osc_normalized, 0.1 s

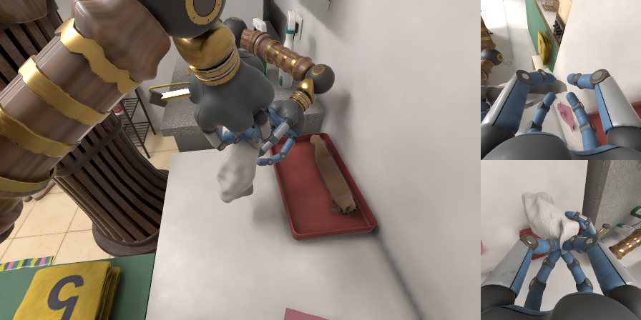R 715 -118 1132, 4 43 -90, 43 81 41, 9, tips 0 -15 175, 15 1 174, -1 14 174, -10 -1 173. L 702 -28 973, -46 -78 -44, -45 62 -64, 42, tips 0 31 179, 31 0 178, 0 -31 178, -31 0 179. Base. Camera 834 -444 1419, -26 62 -74, 94 33 -5

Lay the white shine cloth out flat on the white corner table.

[0.000, 0.000, 0.000, 0.000, 0.000, 0.000, 1.00, 0.000, 0.000, 0.000, 0.000, 0.000, 0.000, 0.000, 0.000, 0.000, 0.000, 0.000, 0.000, -0.016, -0.026, -0.006, -0.029, 0.019, 0.038, 0.58, 0.000, 0.000, 0.000, 0.000, 0.000, 0.000, 0.000, 0.000, 0.000, 0.000, 0.000, 0.000, 0.000, 0.000, 0.000]
